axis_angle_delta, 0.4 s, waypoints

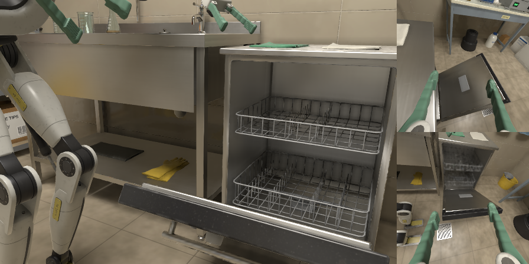R 478 -120 922, 25 71 -65, 95 -5 31, 124. L 504 477 922, 74 -31 -60, -35 -93 6, 124. Camera 945 -584 905, -47 84 -29, 87 49 0

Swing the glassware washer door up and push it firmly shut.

right position: 0.7 0.4 -6.3; gripper: 8.4
left position: 0.0 0.0 0.0
